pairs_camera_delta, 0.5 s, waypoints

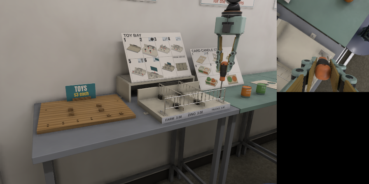R 440 -130 1030, 0 95 31, 78 20 -59, 31. Base. Camera 411, 0 -95 -31

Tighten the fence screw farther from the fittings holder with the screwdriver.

position x=-1 y=-2 z=+4 rotation rx=+0.1 ry=-44.7 rz=-14.5 grip=-9 | base forward=+0 left=+0 turn_left=+0.0
